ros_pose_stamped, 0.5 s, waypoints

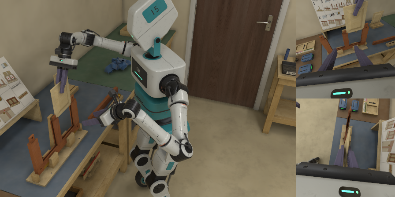R 564 -31 375, 32 33 -89, 72 -69 0, 12. L 480 223 352, 49 -69 -53, -82 -58 0, 66. Base. Camera 716 1294 1194, -36 -74 -56, -91 42 2
right_pose: {position: {x: 0.5635, y: -0.0306, z: 0.3749}, orientation: {x: -0.894, y: -0.380, z: -0.220, w: 0.092}}
right_gripper: {position: 0.0118}
left_pose: {position: {x: 0.4802, y: 0.2227, z: 0.3520}, orientation: {x: 0.777, y: -0.404, z: 0.429, w: 0.222}}
left_gripper: {position: 0.0661}
base: {forward: 0.0000, left: 0.0000, turn_left: 0.000}

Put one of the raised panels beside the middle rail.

right_pose: {position: {x: 0.5638, y: -0.0309, z: 0.2669}, orientation: {x: -0.892, y: -0.383, z: -0.221, w: 0.094}}
right_gripper: {position: 0.0000}
left_pose: {position: {x: 0.4802, y: 0.2224, z: 0.3521}, orientation: {x: 0.777, y: -0.404, z: 0.429, w: 0.222}}
